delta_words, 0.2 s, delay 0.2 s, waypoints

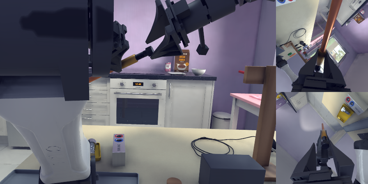R 37 -21 500, -86 44 26, 26 81 -52, 46. L -56 28 519, 66 41 63, -15 -75 64, 21. Camera 288, 1 19 98, 100 -3 0

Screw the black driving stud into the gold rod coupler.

R left 1 down 6 near 1 tipaway 30 ccw 16 tipright 10 L tipaway 0 close 10
